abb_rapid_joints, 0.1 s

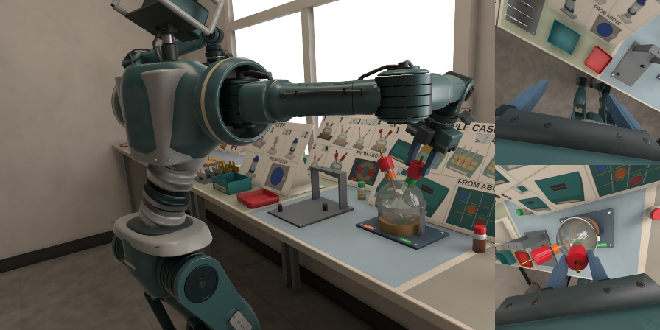R joints 91 77 -93 88 -67 79 -163, 450 -406 190, 7 41 -91, -14 -90 -41, 36. L joints 134 59 -104 114 120 -103 59, 360 258 379, 0 0 -100, 7 -100 0, 110. Torso joints 418. Base. Camera -470 -842 448, 63 74 -23, 75 -66 -9
T_ROB_R: MoveAbsJ [90.9,77.3,-93.3,88.1,-66.6,79.4,-162.9], vmax, fine, tool0;
T_ROB_R: g_MoveTo 35.9;
T_ROB_L: MoveAbsJ [133.9,59.4,-104.2,113.9,119.6,-103.1,59.4], vmax, fine, tool0;
T_ROB_L: g_MoveTo 110.0;
Set_torso [417.9];
Set_base [0.0,0.0,0.0];

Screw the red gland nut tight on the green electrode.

T_ROB_R: MoveAbsJ [94.2,77.3,-97.2,88.2,-65.4,78.7,-141.8], vmax, fine, tool0;
T_ROB_R: g_MoveTo 0.5;
T_ROB_L: MoveAbsJ [134.0,59.5,-104.2,113.9,119.7,-103.2,59.3], vmax, fine, tool0;
Set_base [-0.1,-0.1,0.0];
